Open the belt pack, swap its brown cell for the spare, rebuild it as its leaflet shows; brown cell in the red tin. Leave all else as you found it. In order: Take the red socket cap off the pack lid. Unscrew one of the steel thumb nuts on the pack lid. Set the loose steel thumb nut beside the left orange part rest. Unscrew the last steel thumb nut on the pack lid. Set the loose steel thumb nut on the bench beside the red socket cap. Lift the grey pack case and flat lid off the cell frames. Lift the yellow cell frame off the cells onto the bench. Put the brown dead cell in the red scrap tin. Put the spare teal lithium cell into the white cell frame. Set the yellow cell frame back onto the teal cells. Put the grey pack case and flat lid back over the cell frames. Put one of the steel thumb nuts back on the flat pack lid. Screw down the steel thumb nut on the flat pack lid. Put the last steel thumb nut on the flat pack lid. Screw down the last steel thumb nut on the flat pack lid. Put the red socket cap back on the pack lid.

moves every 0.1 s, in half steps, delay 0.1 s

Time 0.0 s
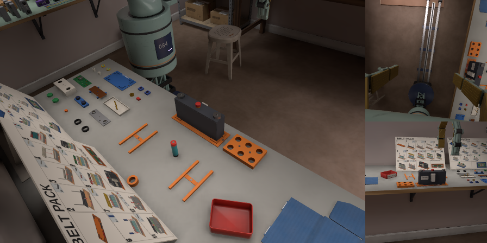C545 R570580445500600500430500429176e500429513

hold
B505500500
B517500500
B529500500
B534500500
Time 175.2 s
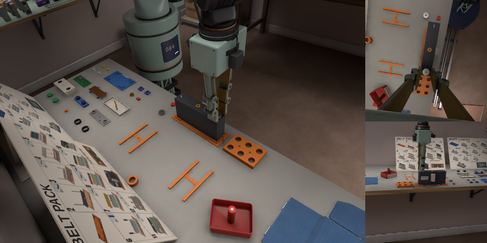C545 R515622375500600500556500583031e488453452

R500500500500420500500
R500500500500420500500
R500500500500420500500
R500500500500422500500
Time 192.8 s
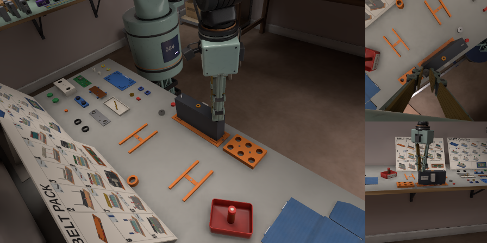C545 R514623375500600500515500599022e488453452

R502500500500578500500
R500500500500576500500
R500500500500560500500
R500500500500538500510
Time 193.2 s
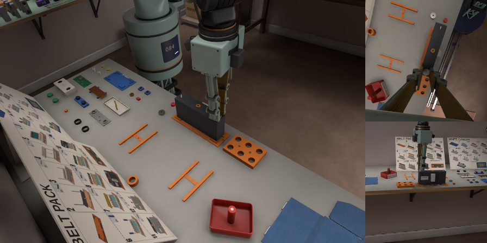C545 R514623375500600500567500574022e488453452

R502500500500518500509
hold
hold
R498500500500496500500
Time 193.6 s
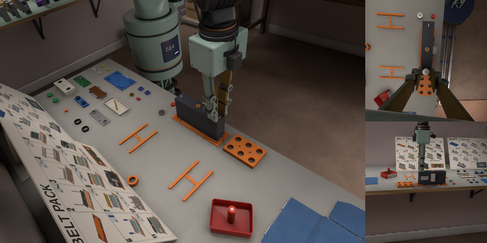C545 R515623375500600500576500566031e488453452

R498500500500468500500
R500500500500438500500
R500500500500424500500
R500500500500420500500
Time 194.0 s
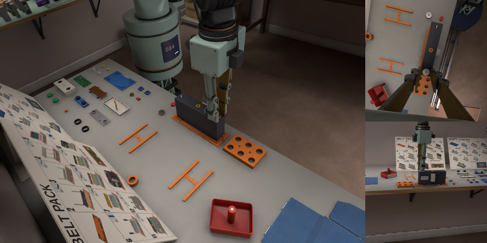C545 R515623375500600500558500582031e488453452

R500500500500420500500
R500500500500420500500
R500500500500420500500
R500500500500422500500
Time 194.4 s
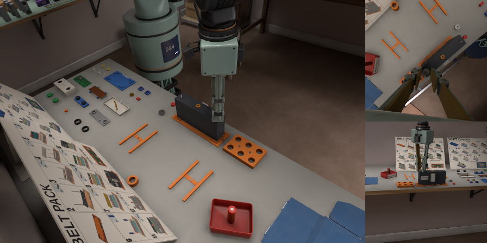C545 R515623375500600500491500600031e488453452

R500500500500422500500
R500500500500420500500
R500500500500422500500
R500500500500422500500
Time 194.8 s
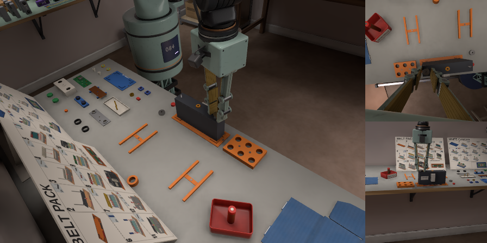C545 R515623375500600500442500581031e488453452

R500500500500420500500
R500500500500420500500
R500500500500422500500
R500500500500422500500
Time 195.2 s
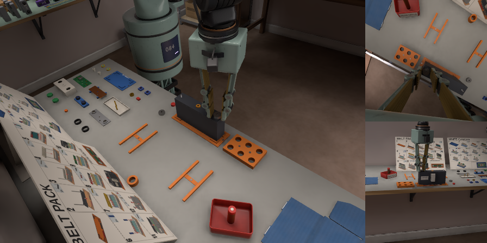C545 R515623375500600500405500533031e488453452

R500500500500420500500
R500500500500420500500
R500500500500422500500
R500500500500422500500
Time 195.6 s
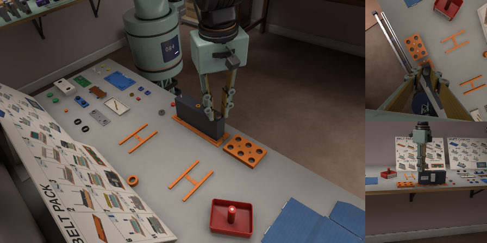C545 R515623375500600500404500472031e488453452

R500500500500422500500
R500500500500422500500
R500500500500420500500
R500500500500420500500
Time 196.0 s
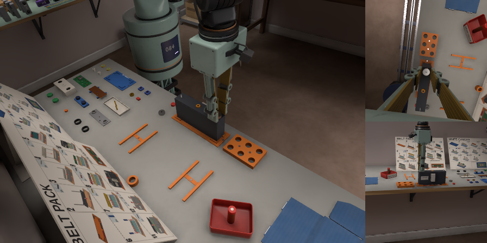C545 R515622375500600500443500418031e488453452

R500500500500422500500
R500500500500422500500
R500500500500420500500
R500500500500420500500
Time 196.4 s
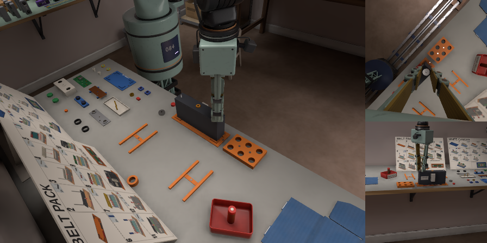C545 R515622375500600500493500400031e488453452

R500500500500422500500
R500500500500422500500
R500500500500420500500
R500500500500420498500
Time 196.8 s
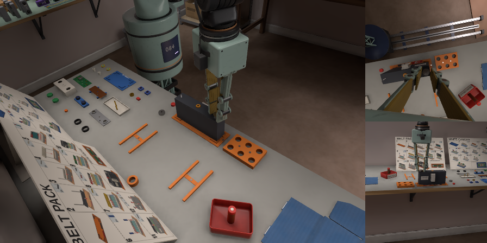C545 R515622375500600500559501419031e488453452

R500500500500422498500
R498500500500422500500
R500500500500422500500
R500500500500438500500
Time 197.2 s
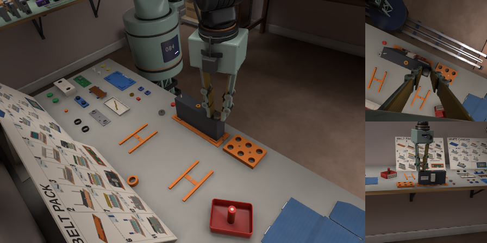C545 R515622375500600500595500468031e488453452

R500500500500462500500
R500500500500482500500
R500500500
hold
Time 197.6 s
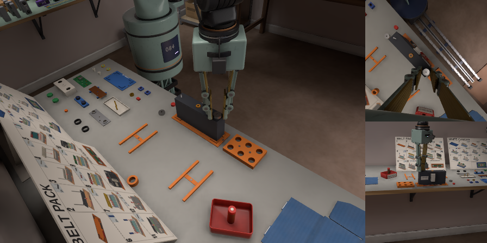C545 R515622375500600500600500494031e488453452

R500500500500500500486
hold
R500502500
hold
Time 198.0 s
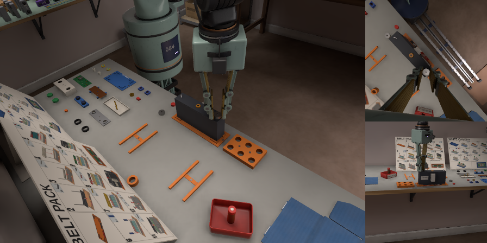C545 R515622375500600500600500494022e488453452

hold
hold
R500502500500500500493
R500502500500500500504
hold
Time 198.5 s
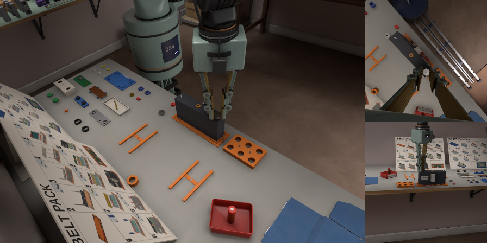C545 R515622375500600500600500494022e488453452

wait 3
R500502500500534500500
R500502500500570500500
R500502500500580500500
R500502500500580500500
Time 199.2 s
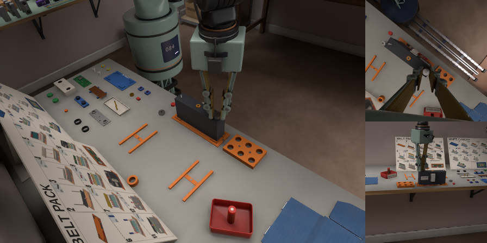C545 R515622375500600500595500468022e488453452

R500502500500580500500
R500502500500580500500
R500502500500580500500
R500502500500580500500
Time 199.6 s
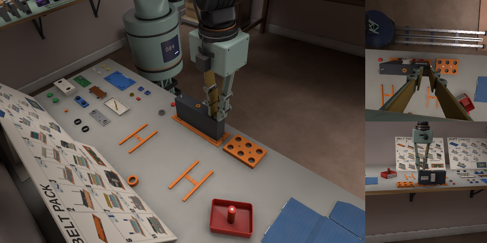C545 R515623375500600500559500420022e488453452

R500502500500580500500
R500502500500580500500
R500502500500580500500
R500502500500580500500
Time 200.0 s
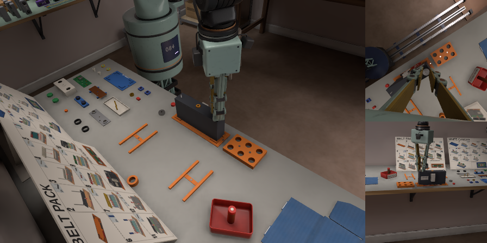C545 R515623375500600500502500400022e488453452

R500502500500580500500
R500500500500580500500
R500500500500580500500
R500500500500580500500
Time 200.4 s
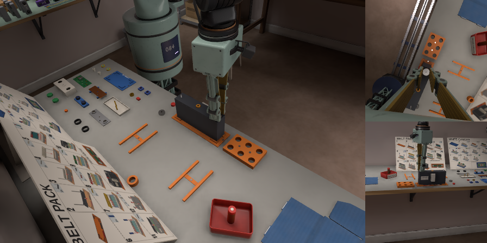C545 R515623375500600500444500417022e488453452

R500500500502580500500
R500500500502580500500
R500500500500580500500
R500500502500578500500
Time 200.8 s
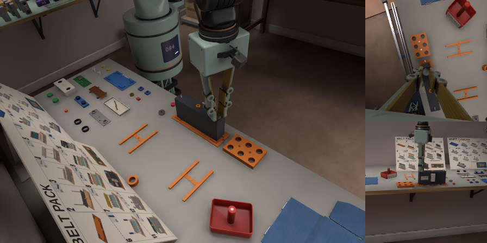C545 R515623375500600500404500473022e488453452

R500500502500578500500
R500500500500580500500
R500500500500580500500
R500500500500578500500
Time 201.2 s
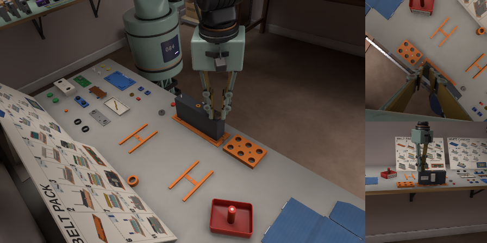C545 R515623375500600500406500533022e488453452

R500500500500578500500
R500500500500580500500
R500500500500580500500
R500500500500578500500
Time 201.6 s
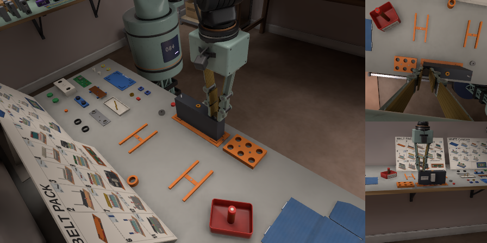C545 R514623375500600500442500581022e488453452

R500500500500578500500
R500500500500580500500
R500500500500580500500
R500500500500580500500
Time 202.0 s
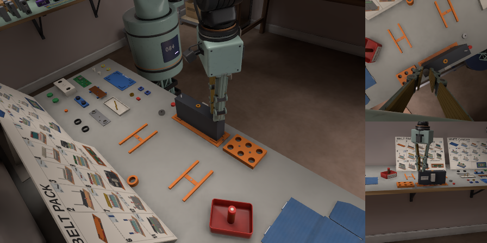C545 R514623375500600500500500600022e488453452

R500500500500578500500
R500500500500578500500
R500500500500576500500
R500500500500560500500
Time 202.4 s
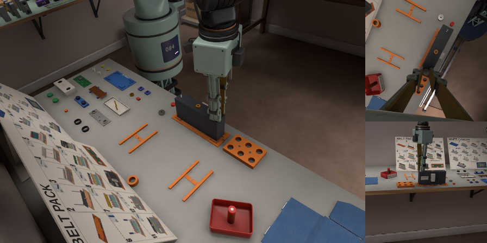C545 R514623375500600500557500582022e488453452

R500500500500538500510
R500500500500518500509
hold
hold
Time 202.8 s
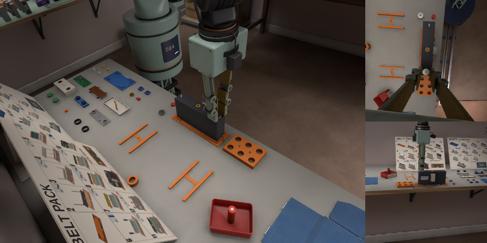C545 R514623375500600500576500565031e488453452

R500500500500496500500
R500500500500468500500
R500500500500438500500
R500500500500424500500
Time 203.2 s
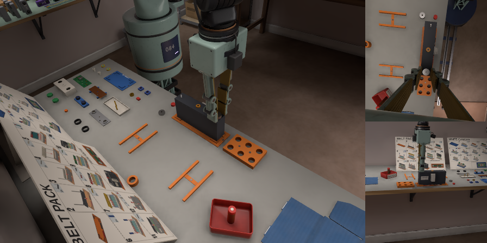C545 R514623375500600500563500577031e488453452

R500500500500420500500
R500500500500420500500
R500500500500420500500
R500500500500420500500
